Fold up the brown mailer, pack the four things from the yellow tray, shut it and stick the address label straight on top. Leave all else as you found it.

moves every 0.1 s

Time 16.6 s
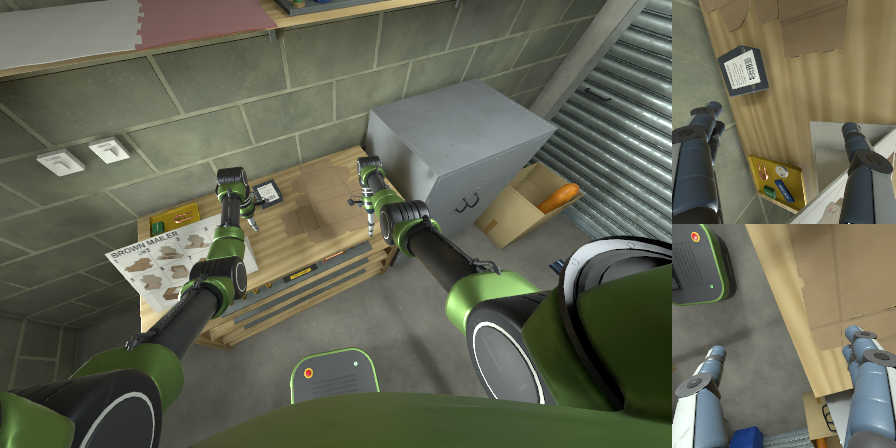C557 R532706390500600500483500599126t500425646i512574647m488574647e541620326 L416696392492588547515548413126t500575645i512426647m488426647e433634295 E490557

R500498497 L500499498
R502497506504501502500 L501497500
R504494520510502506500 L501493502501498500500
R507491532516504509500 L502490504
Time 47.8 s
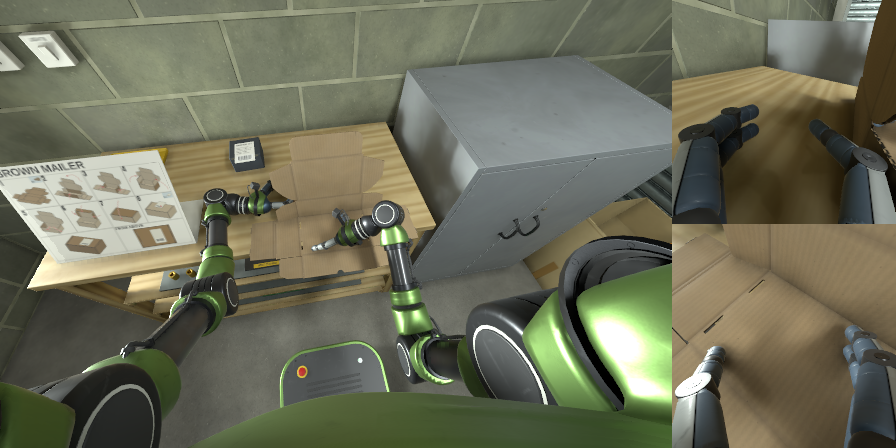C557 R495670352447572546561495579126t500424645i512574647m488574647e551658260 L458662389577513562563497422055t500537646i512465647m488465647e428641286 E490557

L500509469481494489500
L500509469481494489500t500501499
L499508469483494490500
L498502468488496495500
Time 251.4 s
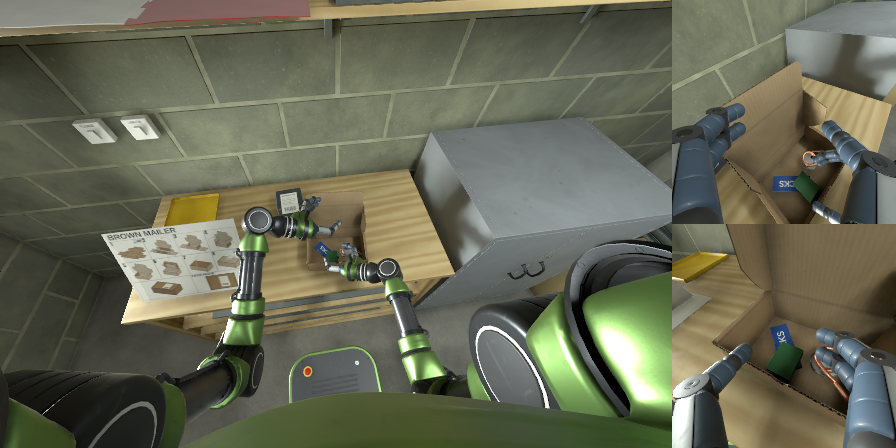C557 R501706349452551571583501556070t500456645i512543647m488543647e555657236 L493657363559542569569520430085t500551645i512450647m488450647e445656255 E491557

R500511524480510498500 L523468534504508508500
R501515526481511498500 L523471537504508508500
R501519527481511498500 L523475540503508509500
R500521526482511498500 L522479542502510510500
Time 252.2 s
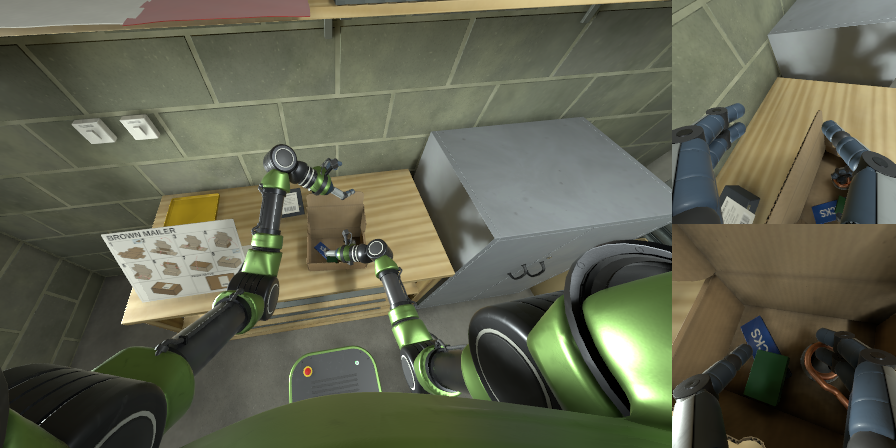C557 R501719361466574558592513537070t500456645i512543647m488543647e552659253 L507644389563553557545535418085t500551645i512450647m488450647e452639291 E491557

R500511499500500500500 L508497526497512510500
R499506499 L504498513498507506500
R496501499
R493500498
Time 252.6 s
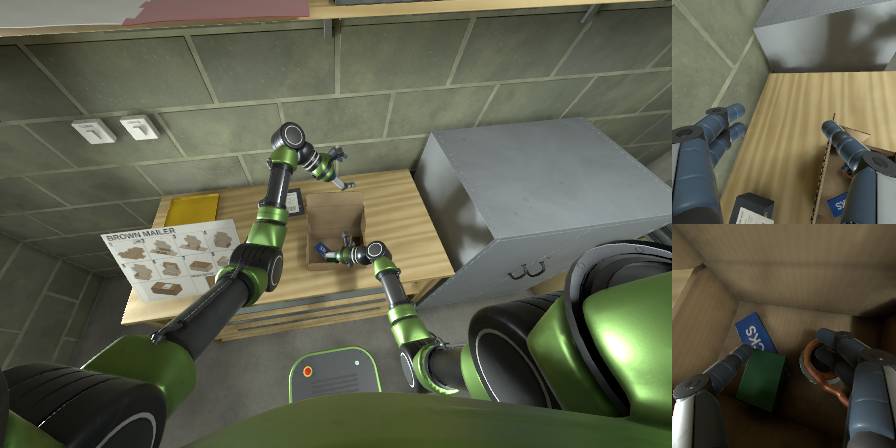C557 R501722361466574558592513537070t500456645i512543647m488543647e552659254 L509644395564560548532536412085t500551645i512450647m488450647e454629301 E491557

R490499498
R489500499
R489500500
R489500500
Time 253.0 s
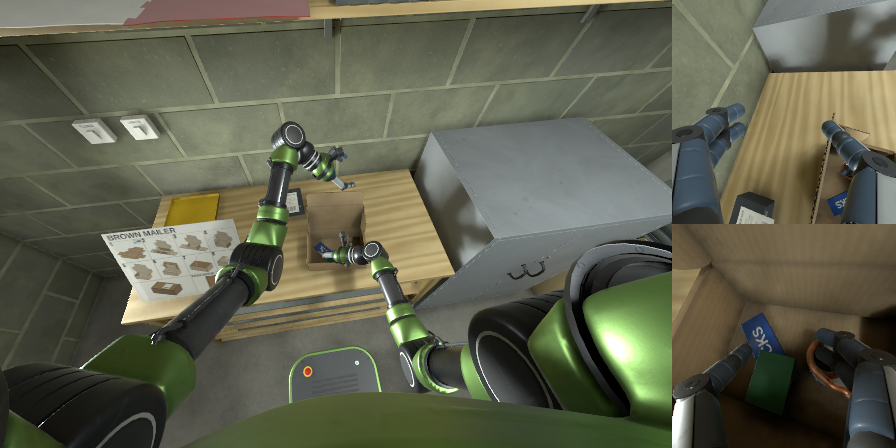C557 R498722362466574558592513537070t500456645i512543647m488543647e552658255 L509644395564560548532536412085t500551645i512450647m488450647e455629302 E491557

R492499500
R496498499
R501493499
R505487498
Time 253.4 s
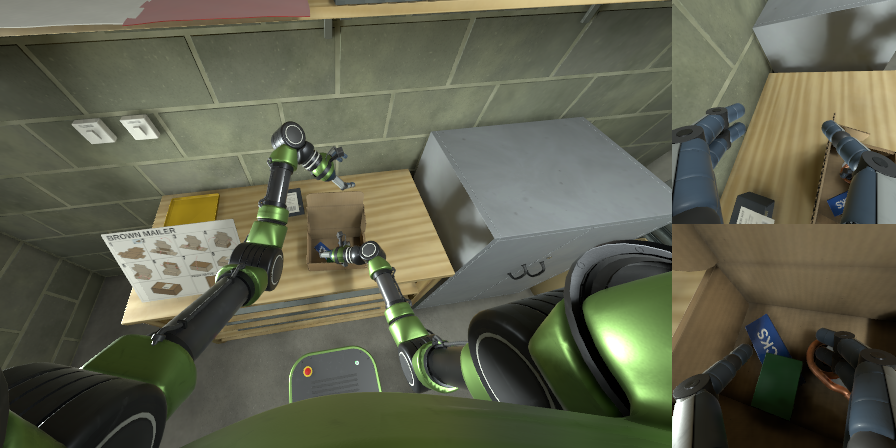C557 R496722362466574558592513537070t500456645i512543647m488543647e552658255 L509644395563560548532536412085t500551645i512450647m488450647e455629302 E491557

R508475496502497499500
R511465493505494498500
R515460489509489498500
R520461486512485497500
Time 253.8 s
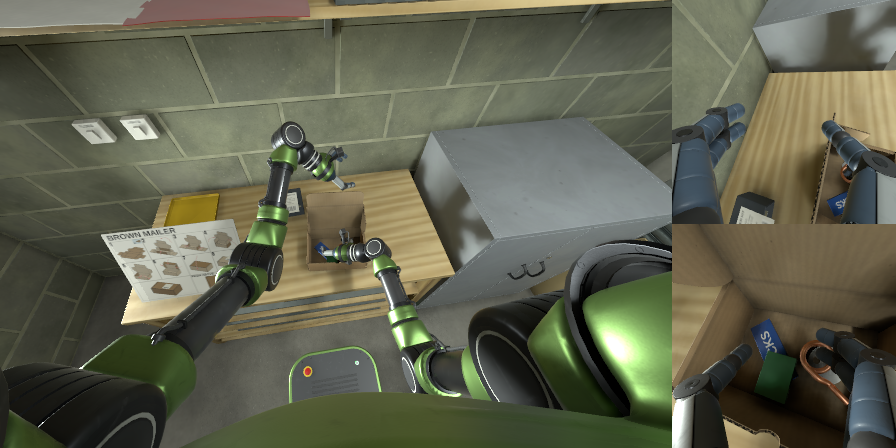C557 R499712360464572559590511543070t500456645i512543647m488543647e553659251 L509644395563560548532536412085t500551645i512450647m488450647e455629302 E491557

R523467483514483497500
R524471482515483498500
R524478482516483499500
R524484482517484501500
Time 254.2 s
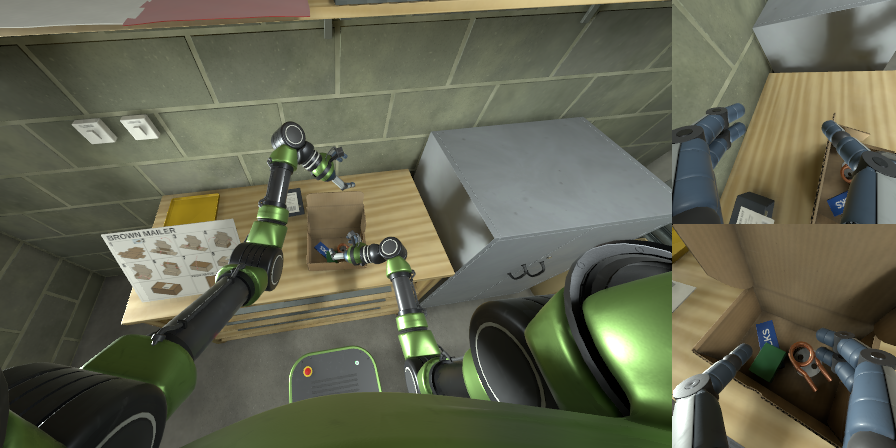C557 R506703355454563562581500559070t500456645i512543647m488543647e553658245 L509644395563560548532536412085t500551645i512450647m488450647e454629302 E491557

R524492482518484503500
R524497482518485505500
R524502483518485506500
R523506483518486507500
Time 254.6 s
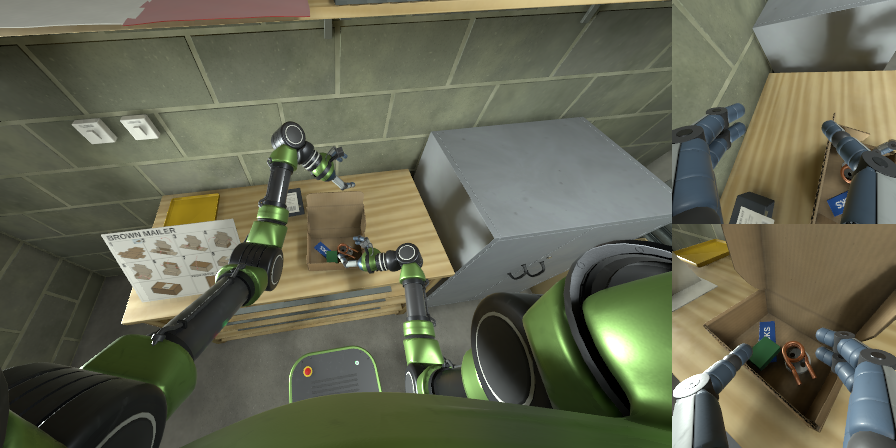C557 R514701350441549564570491571070t500456645i512543647m488543647e552658242 L509644395563560548532536412085t500551645i512450647m488450647e454629302 E491557

R523509484519487507500
R522511484519487508500
R522513484518487508500
R521514484518487509500
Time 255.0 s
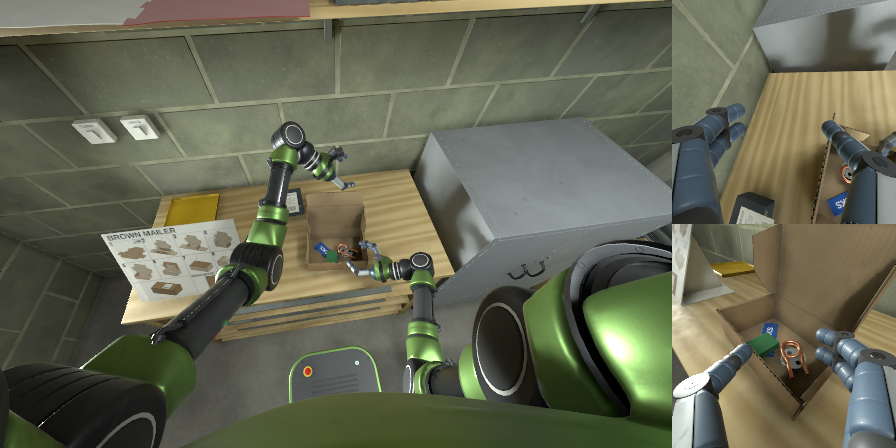C557 R521704345428530562560481578070t500456645i512543647m488543647e551658244 L509644395563560548532536412085t500551645i512450647m488450647e454629302 E491557

R521515484517487509500
R520515486516487509500
R515511489511490507500
hold
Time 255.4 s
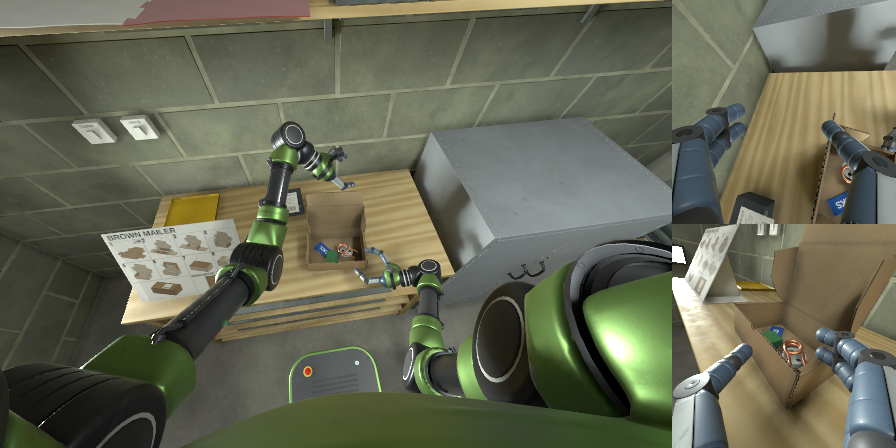C557 R527708341418512556551473581070t500456645i512543647m488543647e553659252 L509644395563560548532536412085t500551645i512450647m488450647e454629302 E491557

hold
hold
hold
hold
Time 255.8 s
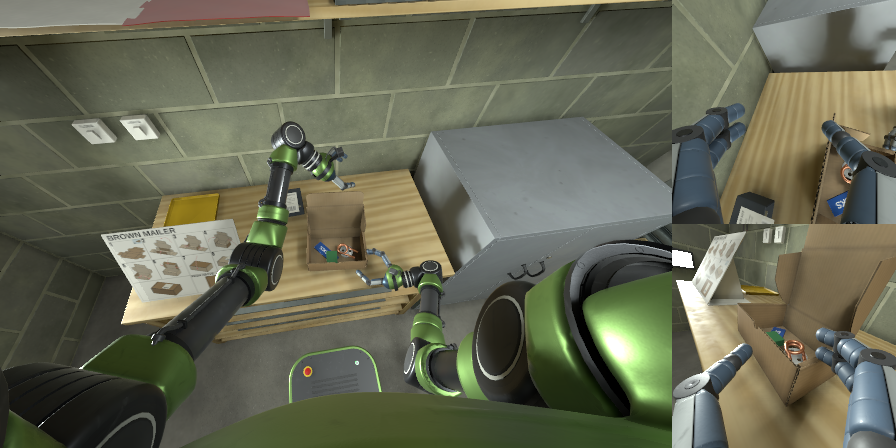C557 R528709340416510554550472582070t500456645i512543647m488543647e553659253 L509644395563560548532536412085t500551645i512450647m488450647e454629302 E491557

hold
hold
R498499499
R498499499
hold
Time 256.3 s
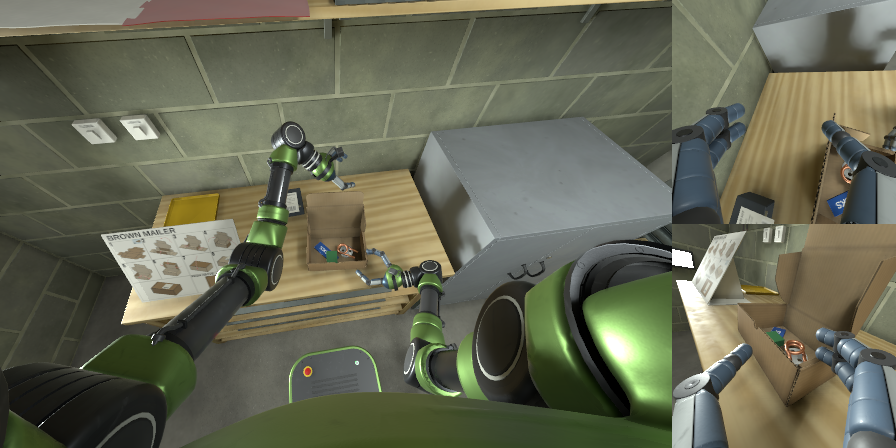C557 R527708340416510554550472582070t500456645i512543647m488543647e553659253 L509644395563560548532536412085t500551645i512450647m488450647e454629302 E491557

hold
hold
R489500502 L501503508497503503500
R480501506 L502508516493505505500
R473506509 L502515519493506505500
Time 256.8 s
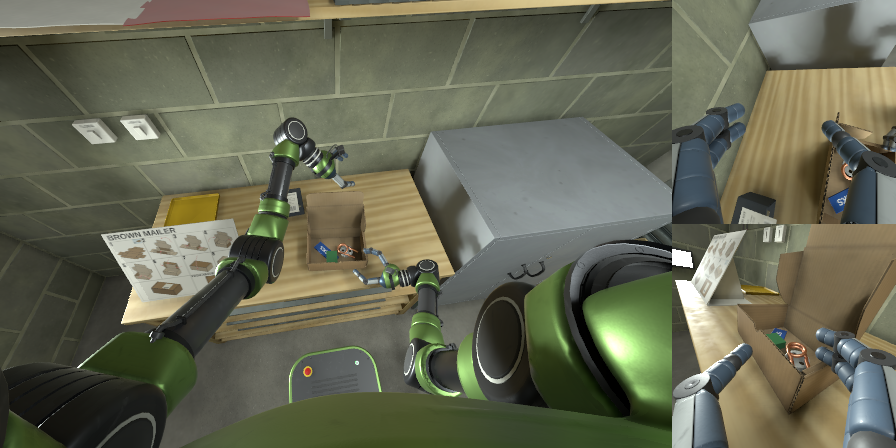C557 R524709341416510554550472582070t500456645i512543647m488543647e553659253 L509646399563564544528533410085t500551645i512450647m488450647e455626305 E491557

R473511510 L501523515494505504500
R481513507 L500529509
R489511503 L499530504
R496508500 L499522500
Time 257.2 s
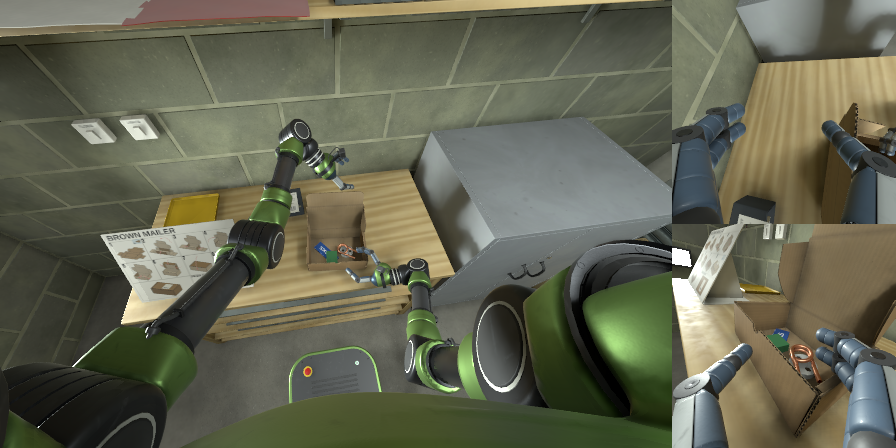C557 R518713343416510554550472582070t500456645i512543647m488543647e554658255 L510655401563567539524530408085t500551645i512450647m488450647e456618310 E491557

R498506499
hold
hold
R500503499m500497500
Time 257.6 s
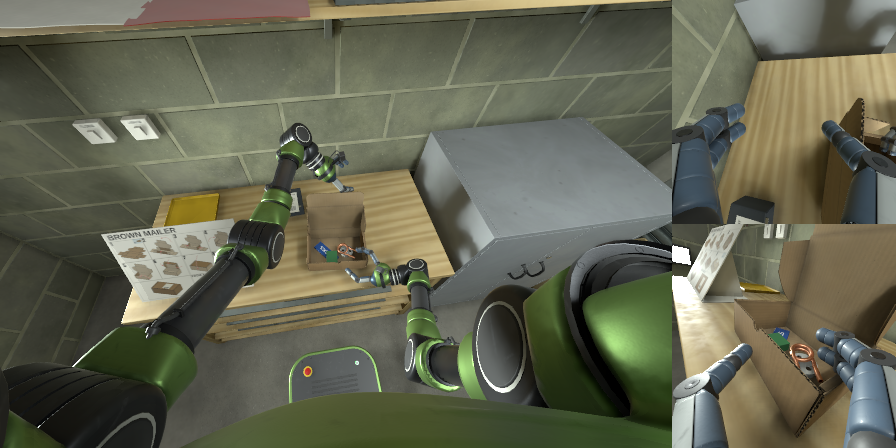C557 R518713344417510554550470582071t500456645i512543647m488545646e554658257 L510657402563567539524531408085t500551645i512450647m488450647e456618311 E491557

hold
hold
Rm500496500
L500499493501499500500
L501499482503498499500
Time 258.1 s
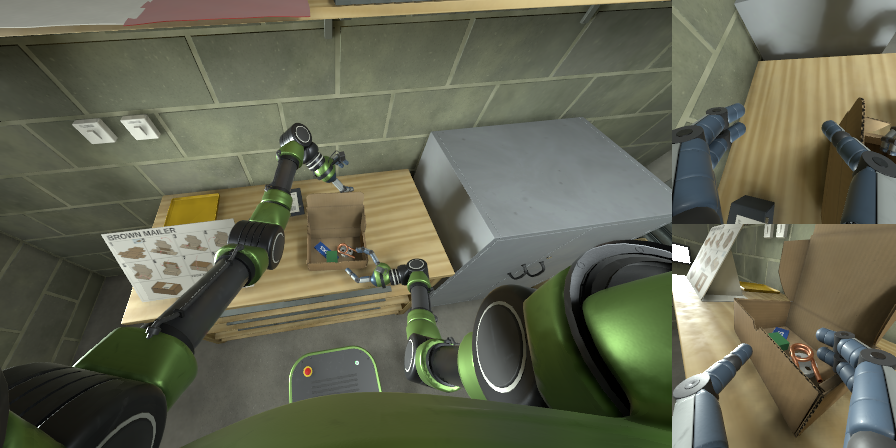C557 R518713344417510554549470582071t500456645i512543647m488544646e554658256 L510656401562567540525531408085t500551645i512450647m488450647e456619311 E491557

Rm500496501 L501499471505498498500
L501499463505498498500
Rm500496501 L501499461504498498500
L501500460504498498500
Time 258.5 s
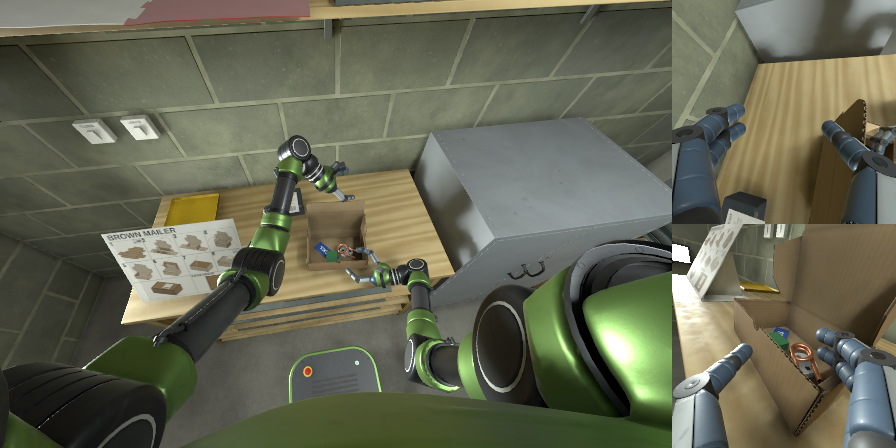C557 R518713344417510554549470581071t500456645i512543647m488544647e554658256 L510656391563564545528535411085t500551645i512450647m488450647e455631300 E491557

Rm500495500 L501502461
L501506462503499499500
Rm500495500 L501510463503500499500
Rm500495500 L501513463
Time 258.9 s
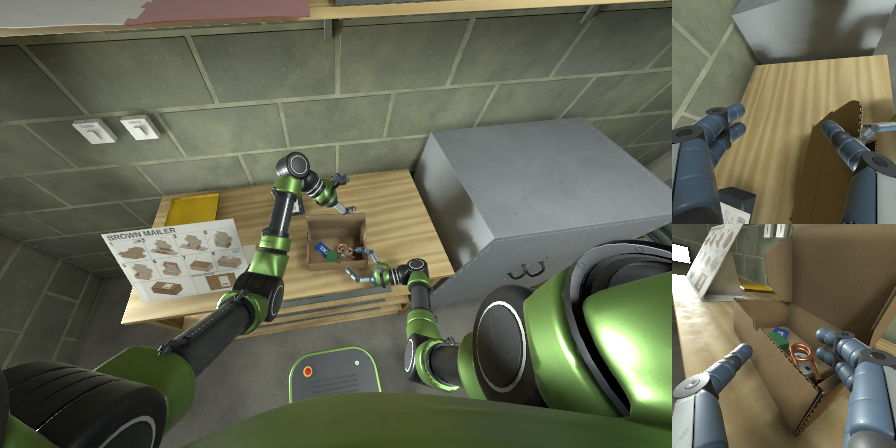C557 R518713344417510554549470581070t500456645i512543647m488544647e554658256 L510658379563562547529538412084t500551645i512450647m488450647e454641289 E491557

L501515464502500500500
L502518466502501500500t500501500
Rm500495500 L502521469502501501500
L502523470502502501500
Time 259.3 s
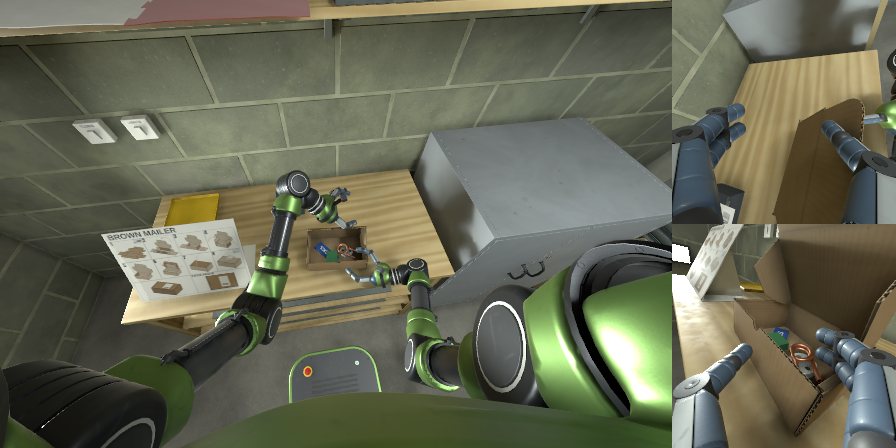C557 R518713344417510554549470581070t500456645i512543647m488543647e554658257 L511664369563561548529539413085t500551645i512450647m488450647e453648278 E491557

L503524472501502502500
L503526473500503503500
L503528477498504503500t500501500
L503531481496505503500
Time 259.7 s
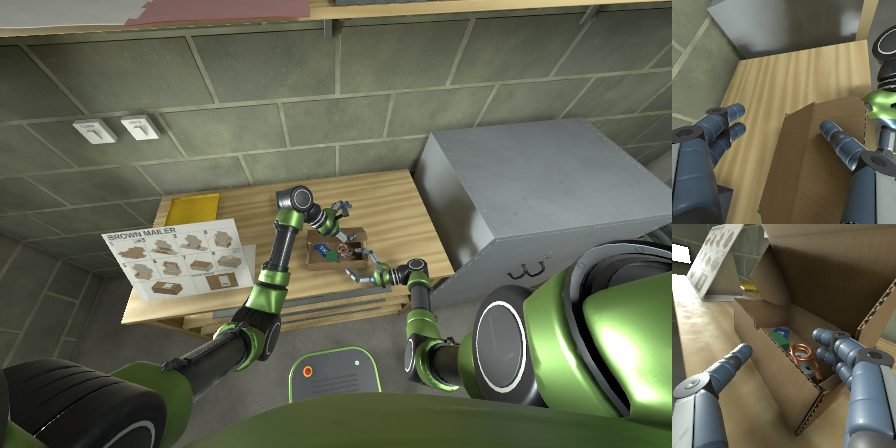C557 R518713344417510554549470582069t500456645i512538647m488545646e554658257 L512671361563563546525540412082t500548646i512450647m488450647e452651271 E491557

Rm500494500 L503535486493506502500t500504500
Ri500507500 L502538492492505501500t500506500
Ri500509500m500492500 L501540499491504500500t500508500
Ri500510499 L500539506492503499500t500510500
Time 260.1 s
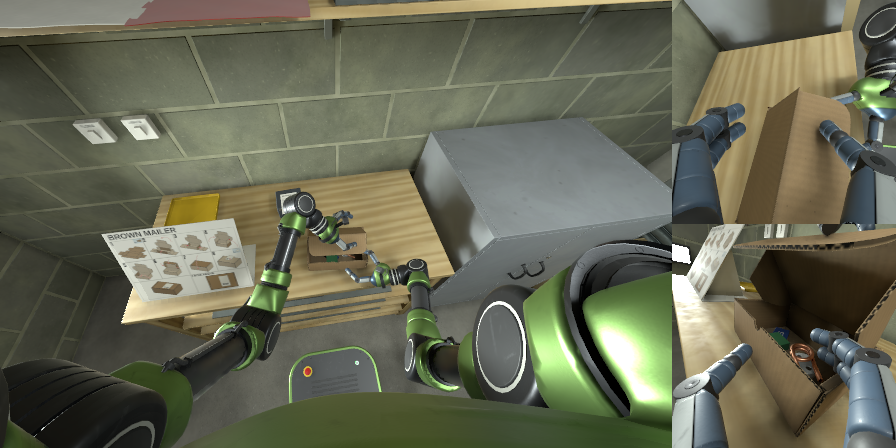C557 R518713345417510554549470581068t500456645i512538647m488545646e554658257 L513682359565567537520532407084t500551646i512450647m488450647e453651271 E491557

Ri500511499m500491500 L499531510494502499500t500508500
Ri500511499 L499520508
Ri500512499 L499506503500500500500t500501500
Rm500491500 L500494497504500501500t500498500
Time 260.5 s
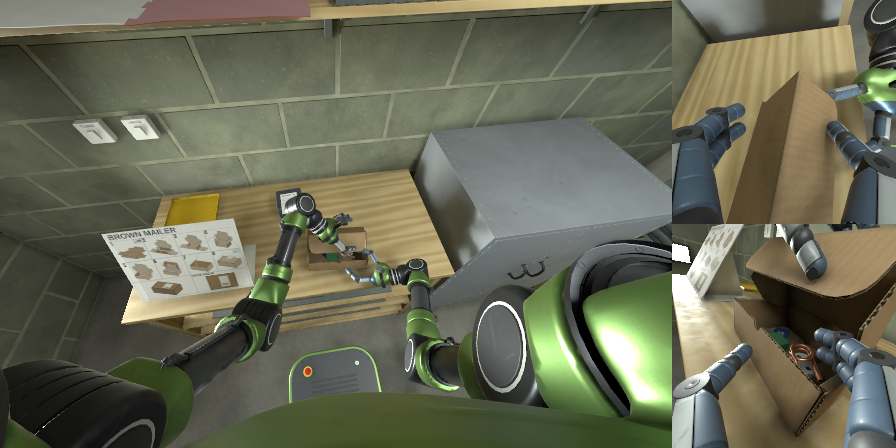C557 R518713344417510554549469581070t500456645i512542646m488544646e554658257 L513688361566567533519527406090t500557645i512450647m488450647e453649275 E491557

Ri500510499 L501485493507500502500t500497500
L501481491509500503500t500496500
Ri500506500 L501482492509499502500t500496500
Rm500492501
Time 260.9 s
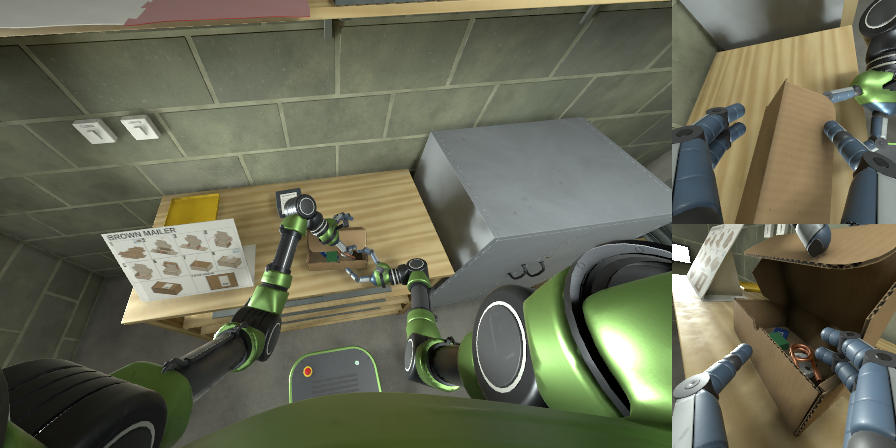C557 R518713345417510554549470581072t500456645i512549646m488542646e554658257 L513683358564566539519536408086t500553645i512450647m488450647e453651271 E491557

Ri500502500m500493501 L500494497t500497500
Ri500499500
Ri500497500
Ri500495500m500494500
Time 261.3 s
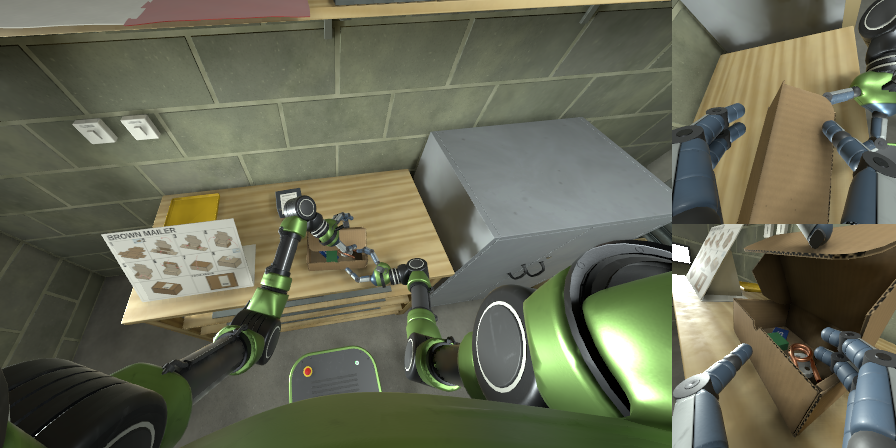C557 R518713345417510554549470581072t500456645i512548646m488542647e554658257 L513682358564565540519537409085t500552645i512450647m488450647e452652269 E491557

R499502497i500495500
R499498493m500495500
R501493488499500501500 Lt500498501
R507490487504500498500
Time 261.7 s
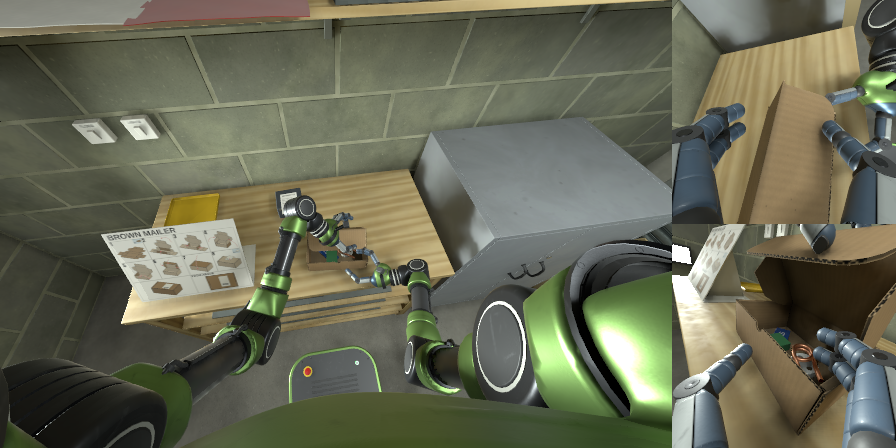C557 R518712343417511554549470582068t500456645i512544646m488539647e554658255 L513682358564565540519537409085t500552646i512450647m488450647e452652269 E491557

R514487489509500494500m500497500
R524485492513501491500m500503500 L500499499
R530484495512503491500m500505500 Lt500499500
R532484501504506495500
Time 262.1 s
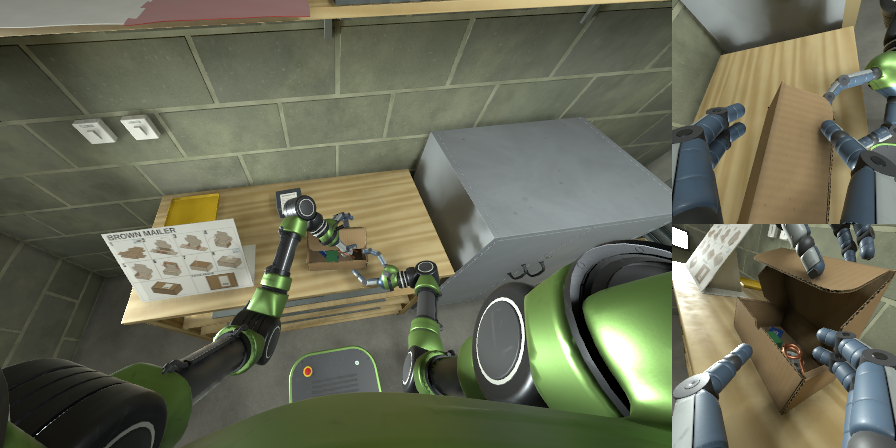C557 R526708341418511557547457577069t500456645i512544646m488541647e552659249 L513682358564565540519537409084t500551646i512450647m488450647e452652269 E491557

R529485509494509499500
R524488516486510502500
R518491522482510502500m500501500 Lt500500499
R515496524480509502500
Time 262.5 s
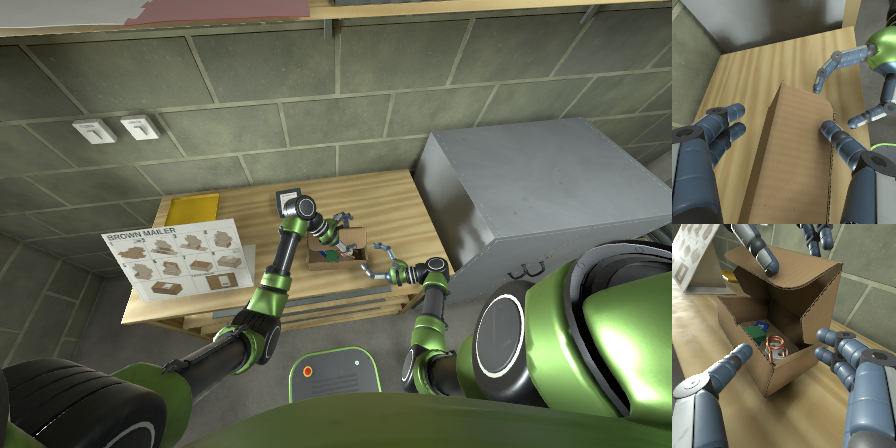C557 R533705346424519563556468576070t500456645i512544646m488542647e552659250 L513682358564565540519537409084t500551645i512450647m488450647e452652269 E491557

R513500525480508502500 Lt500501500
R514504528480508501500
R514509529481508500500
R511511522487507499500
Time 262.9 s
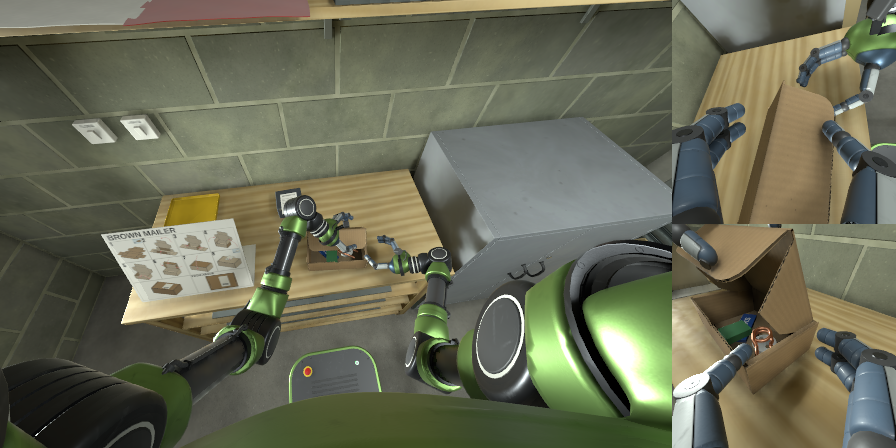C557 R538706355430532564563485576070t500456645i512544646m488542647e555658256 L513682358564565540519537409085t500552645i512450647m488450647e452652269 E491557

R507513512492504499500
R502512504
R501510501
Lt500499500
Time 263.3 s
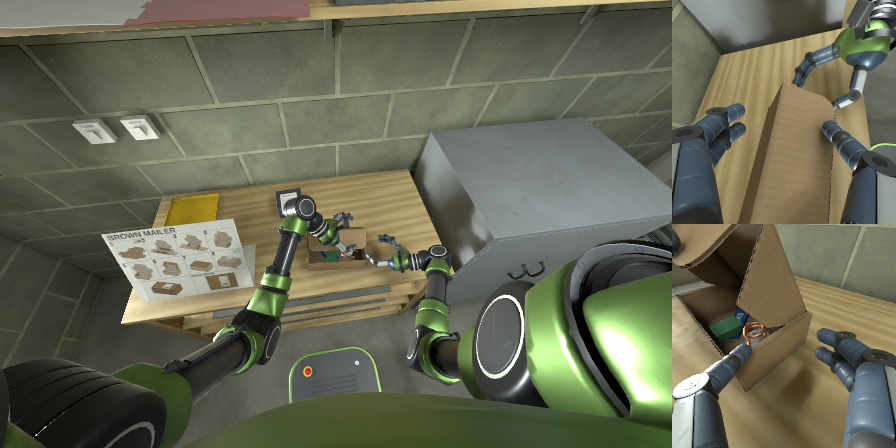C557 R539709357431534564564489576071t500455645i512544646m488542647e557658261 L513682358564565540519537409085t500552646i512450647m488450647e452652269 E491557

hold
hold
L500501501500500501500
hold
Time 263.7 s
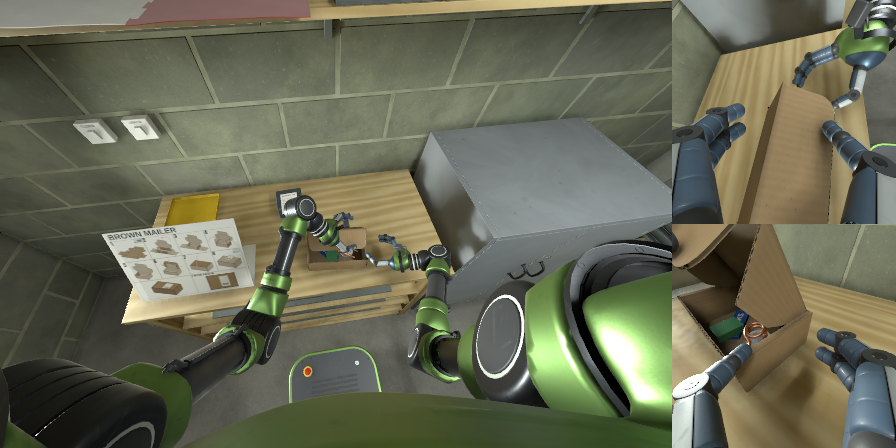C557 R539709358431534564565490576071t500455645i512544646m488542647e557658262 L513682358564566540519537409085t500552645i512450647m488450647e452652269 E491557

Rt500501500 L500500500
hold
Lt500491500i500508500m500509500
L500500500499500500500t500488500i500512500m500512500
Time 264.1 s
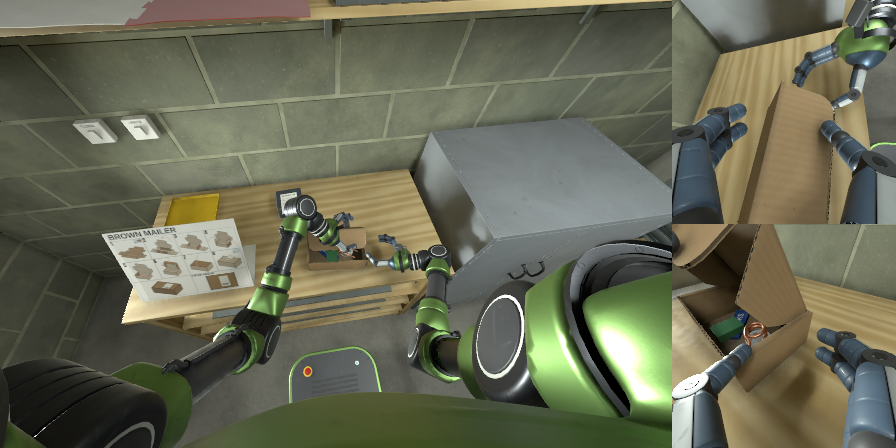C557 R539709358431534563565490576070t500455645i512544646m488542647e557658262 L513682358564566540519537409078t500548645i512453647m488454647e453652270 E491557

Rt500501501 L501500500499499501500t500498500i500501500m500501500
L501499500498498501500t500493500i500505500m500505500
Lt500485498i500511499m500511499
L502499499498498501500t500476496i500518498m500519498
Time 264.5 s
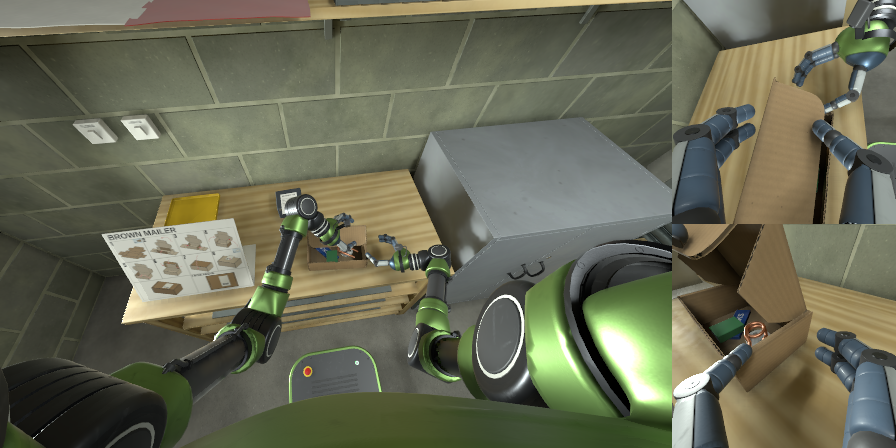C557 R540709358431534563565490576070t500455646i512544646m488542647e557658262 L513682358563567539520535409056t500537645i512463646m488463646e453652270 E491557

Rt500502500 L501499500498498501500t500476495i500518497m500518497
L501500500498498502500t500507502i500495501m500496501
L501500500t500517503m500490501
L502500499499498502500t500520503m500489501
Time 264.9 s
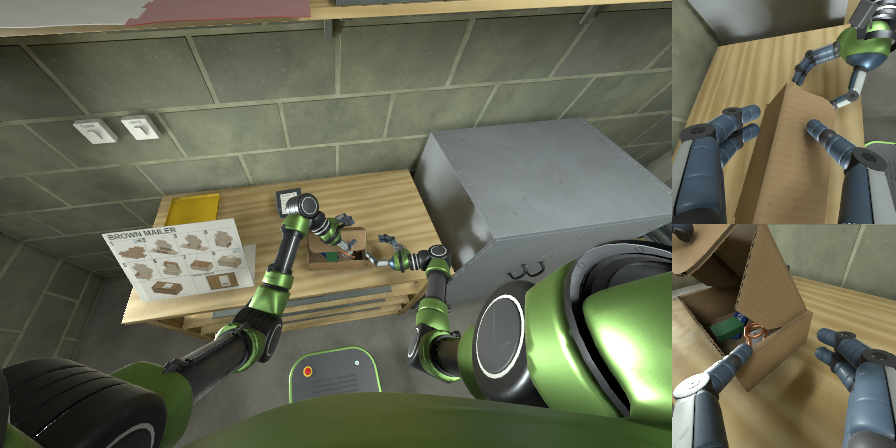C557 R540709358431534563564490576070t500456646i512544646m488542647e557658262 L513682358561569539521533408056t500537645i512464647m488464647e453651271 E491557

L502503499499497501500t500513501m500496500
L501509498499496501500
L500515498500494501500
L499519497500493501500t500500501
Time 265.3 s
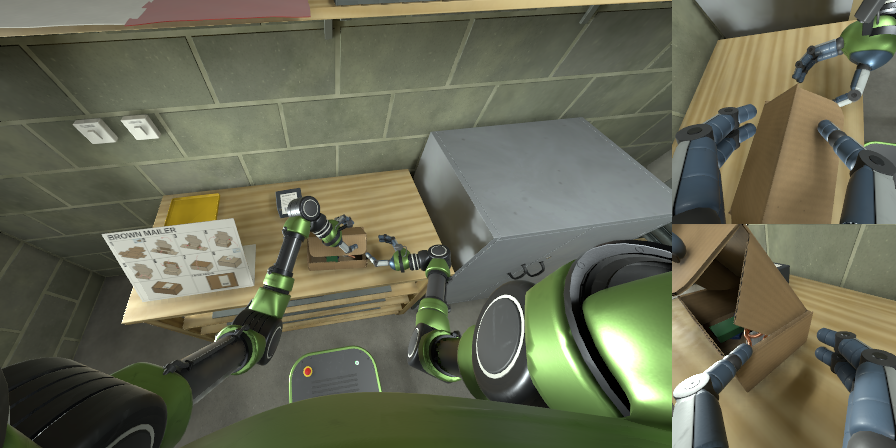C557 R539709358431534563564490576070t500456645i512544646m488542647e557658262 L514685358558570541525533409068t500547646i512462647m488461646e453652269 E491557

L499521498500492501500t500497500
L498521500500491502500t500495500
L499521501500491502500t500494500
L499522500500492503500t500494500
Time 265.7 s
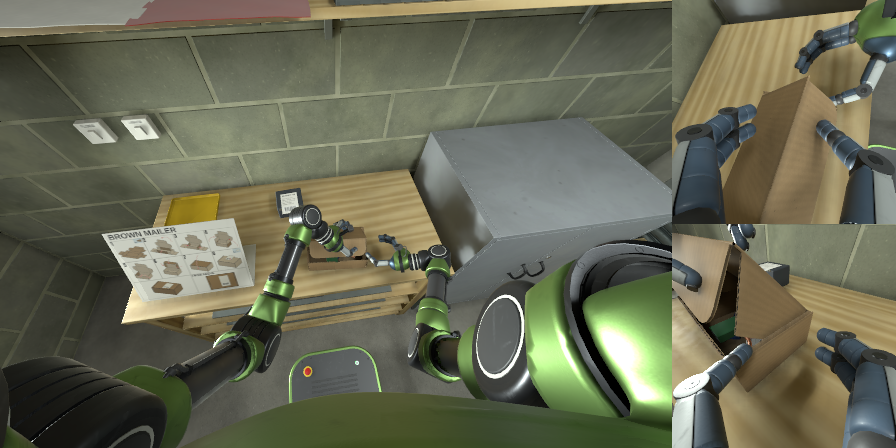C557 R539709358431534563565490576070t500456645i512544646m488542647e557658262 L513691357553571545533532411066t500545646i512462647m488461646e453653266 E491557

L499522499t500493500
L500522498500498503500t500493500
L500519499t500493500
Lt500493499
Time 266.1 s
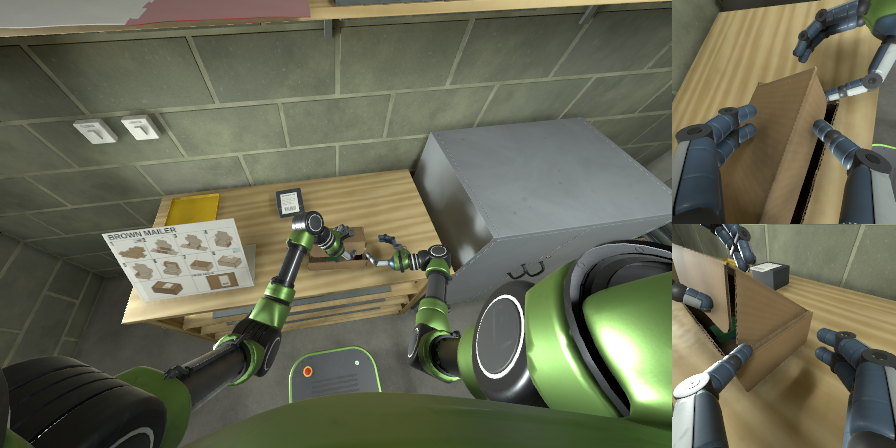C557 R539709358431534564565490576070t500456645i512544646m488542647e557658262 L513697357550573546534533412061t500540646i512462647m488461646e453654264 E491557

hold
hold
Lt500496500
Lm500501500
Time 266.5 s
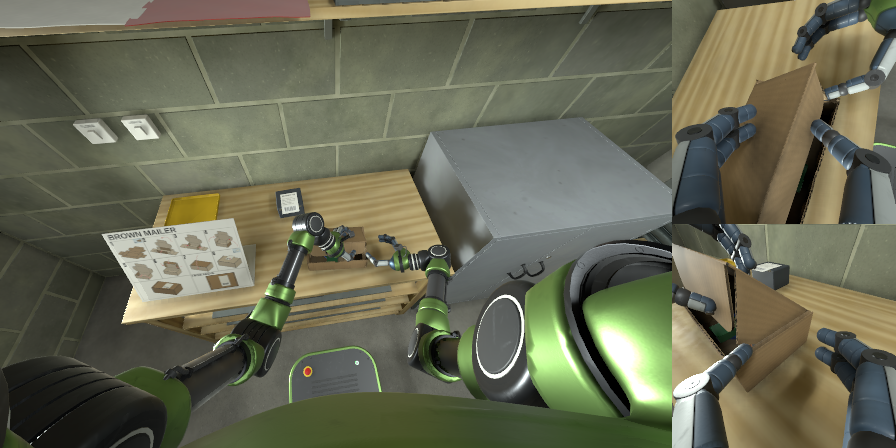C557 R539709358431534564565490576070t500456645i512544646m488542647e557658262 L513698357550573546534533412059t500538645i512462647m488461646e453654264 E491557

L500501501501501501500t500497500
L501505501501504501500
L502509500501508502500
L503512500502511502500
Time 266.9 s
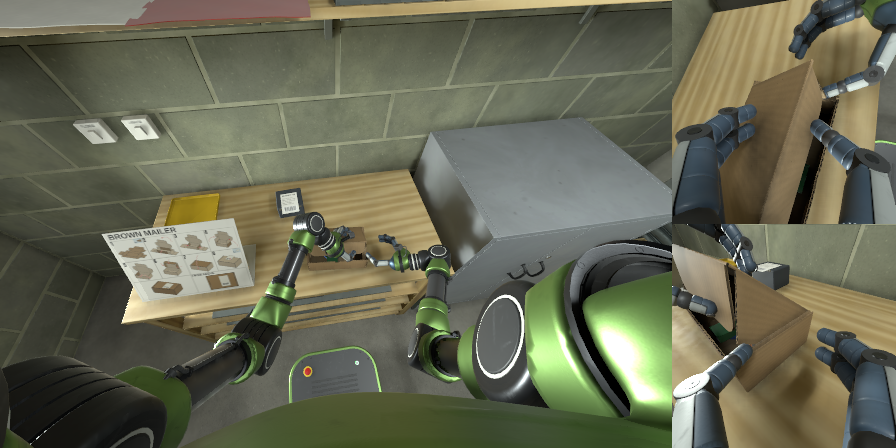C557 R539710358431534564565490576070t500456645i512544646m488542647e557658262 L513699357551573545529534411060t500538645i512462647m488460646e453653265 E491557

L504515499503513502500t500498501
L504517498504513502500t500499501m500504501
L504518496503512502500m500507501
R501500499 L503515495499510501500t500499500m500511501
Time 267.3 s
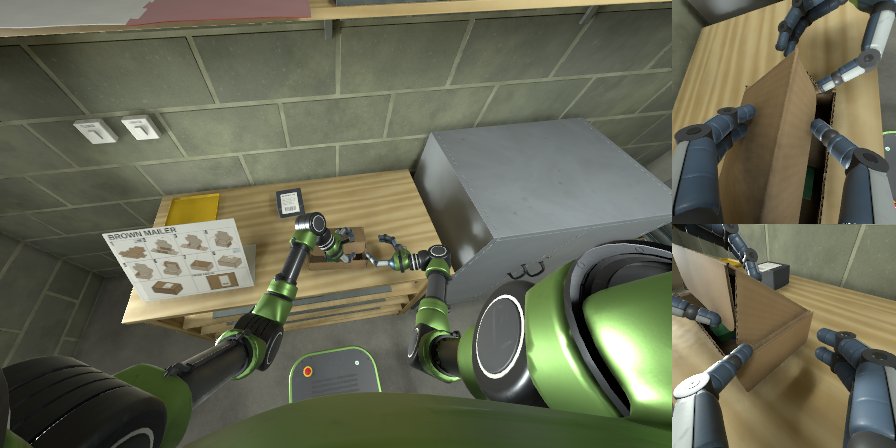C557 R540710358431534563564490576070t500456645i512544646m488542647e557658262 L514702356555572542517539410065t500538646i512460647m488451646e454653267 E491557

R504494499 L501512495494508500500t500496499i500503499m500505500
R513487498503503497500 L501510494489507499500t500491498i500509499m500510500
R522482496504505497500t500501500 L500510494486506499500t500485497i500516499m500517500
R521483496 L500509492485504499500t500479495i500522498m500524500
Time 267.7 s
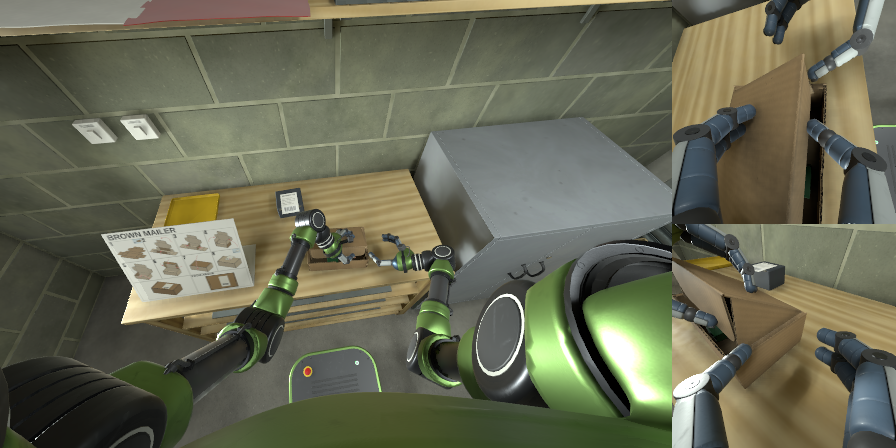C557 R543706357434535566567486573070t500456646i512544646m488542647e556658259 L514705354558575531511531406056t500531644i512465646m488451646e454651270 E491557

Rt500502500 L501506493485501499500t500485496i500515498m500520499
Rt500499500 L501503492486498499500t500491498i500506499m500516499
Rt500499500 L501505491486496499500t500499500i500502500m500512500
L502506490486494498500t500503501i500499500m500510500
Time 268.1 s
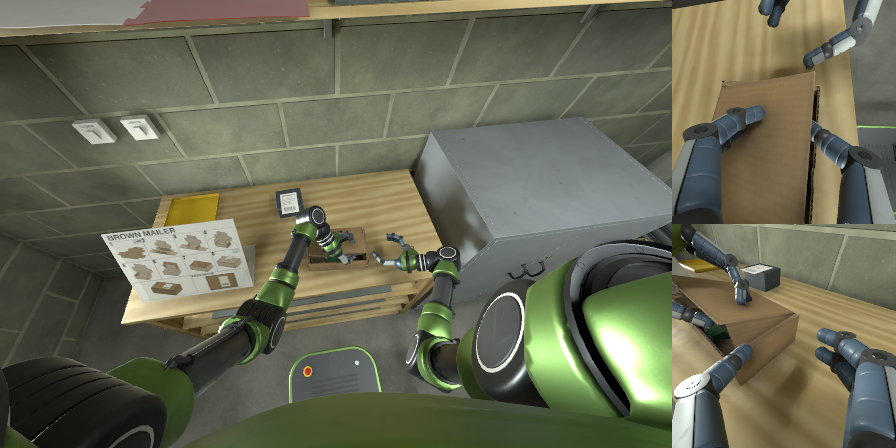C557 R546705356435535568567485572070t500456646i512544646m488542647e556658257 L515705353559577523513520403051t500529644i512471645m488449646e455649274 E491557

L502507490486493498500i500498501
L501507491486492498500t500500501i500497501m500513501
L501506492485493498500t500499500i500497501m500514501
L501506493485494497500m500513501
